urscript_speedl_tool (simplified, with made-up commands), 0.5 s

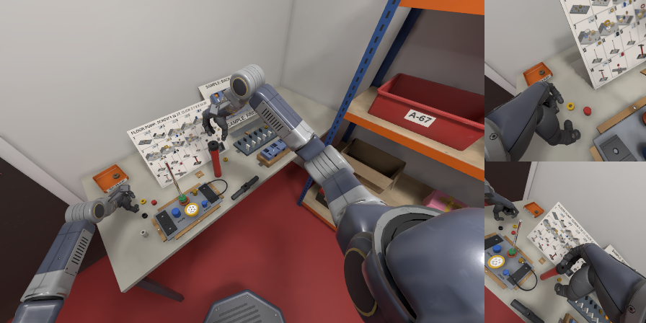R -87 401 492, 0 100 0, -82 0 58, 39, tips 15 20 125, 24 74 125, 6 73 125, -10 40 66, -21 39 60. L -439 667 377, 28 94 19, 57 0 -82, 24, tips 17 -20 107, 16 -74 108, 6 -44 74, -10 -41 65, -22 -40 58. Base. Camera 1499, 0 74 67, 100 0 0

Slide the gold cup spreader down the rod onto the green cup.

right: speedl(in_tool([0.000, 0.000, 0.000, 0.00, 0.00, 0.00]), a=5)
right: rq_move(152)
right: set_thumb([0.000, 0.000, 0.000])
right: set_index([0.000, 0.000, 0.000])
right: set_middle([0.000, 0.000, 0.000])
right: set_ring([0.000, 0.000, 0.000])
right: set_little([0.000, 0.000, 0.000])
left: speedl(in_tool([-0.186, -0.108, -0.055, 0.16, -0.01, -0.43]), a=5)
left: rq_move(194)
left: set_thumb([0.000, 0.000, 0.000])
left: set_index([0.000, 0.000, 0.000])
left: set_middle([0.000, 0.000, 0.000])
left: set_ring([0.000, 0.002, 0.002])
left: set_little([0.001, 0.003, 0.004])
set_base([0.000, 0.000, 0.000])
